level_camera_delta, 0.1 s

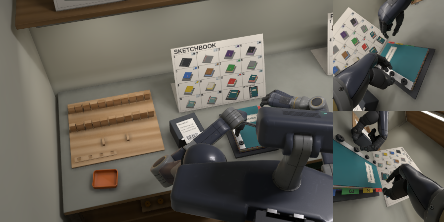R 377 1325 1095, -31 83 46, -86 -45 24, 9, tips 15 30 124, 15 64 126, 6 44 74, -10 40 66, -21 39 60. L 248 1336 982, 0 100 0, -38 0 -92, 24, tips 15 -27 124, 24 -67 125, 6 -66 125, -10 -41 65, -22 -38 59. Base. Camera 1422, -3 77 63, 100 4 0

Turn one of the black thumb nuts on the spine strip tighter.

R500500500t500500500i500500500m500500500r500500500l500500500 L507500472500483500500t501500500i500500500m500500500r500500501l500500500
